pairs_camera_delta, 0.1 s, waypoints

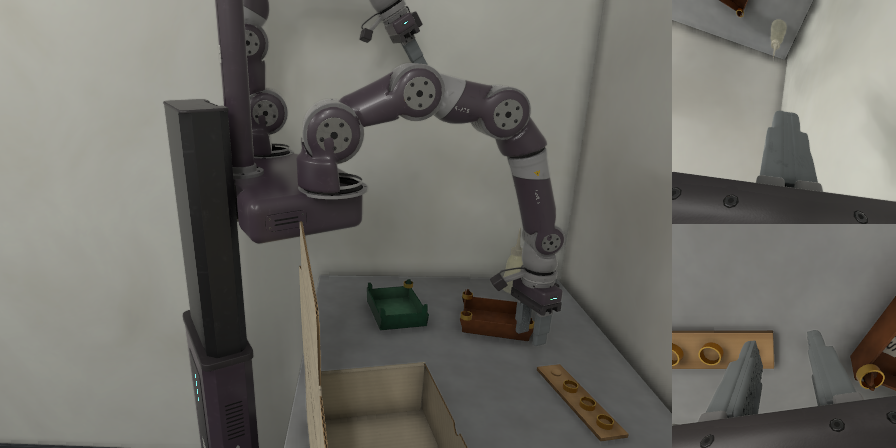R 420 235 1035, 3 94 34, -33 -31 89, 42. L 209 -397 1193, 53 78 35, -13 -33 93, 0. Base. Camera 658, -1 -94 -33

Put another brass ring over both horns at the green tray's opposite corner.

R: position x=+40 y=+40 z=-49 rotation rx=+0.0 ry=+7.3 rz=+1.8 | L: position x=+0 y=+0 z=+0 rotation rx=-0.5 ry=-0.2 rz=+0.1 | base forward=+0 left=+0 turn_left=+0.0
